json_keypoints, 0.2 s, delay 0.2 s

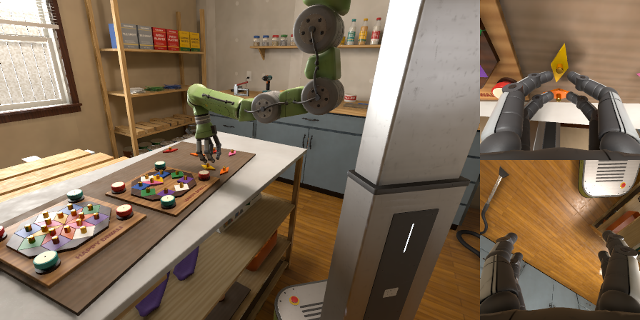R 315 -425 147, 0 0 -100, 0 100 0, 126, tips 18 -74 147, 18 74 147, -18 74 147, -18 -74 147. L 354 472 58, -12 -17 -98, 81 -59 0, 21, tips 19 18 146, 18 -19 146, -18 -18 146, -18 19 146. Base. Camera -613 558 442, 91 -19 -37, -20 -98 2
{"right": {"points": [315.1, -425.2, 267.4, 314.9, -498.1, 147.3, 314.9, -352.0, 147.4], "thumb": [18.4, -73.8, 146.7], "index": [18.4, 73.6, 146.7], "middle": [-18.4, 73.6, 146.7], "ring": [-18.4, -73.6, 146.7]}, "left": {"points": [368.4, 491.9, 175.7, 370.4, 459.6, 58.4, 337.4, 483.8, 58.3], "thumb": [18.7, 18.3, 146.4], "index": [18.4, -18.6, 146.3], "middle": [-18.4, -17.8, 146.0], "ring": [-18.4, 18.6, 145.9]}, "base": [0.0, 0.0, 0.000]}

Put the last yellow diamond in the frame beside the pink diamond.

{"right": {"points": [315.0, -425.1, 267.4, 314.9, -498.0, 147.4, 314.9, -351.9, 147.5]}, "left": {"points": [368.5, 493.0, 156.6, 370.4, 461.1, 39.1, 337.6, 485.1, 39.1], "thumb": [18.8, 18.1, 146.4], "index": [18.4, -18.2, 146.2], "middle": [-18.4, -17.2, 145.9], "ring": [-18.4, 18.3, 145.8]}, "base": [-0.1, 0.1, 0.000]}
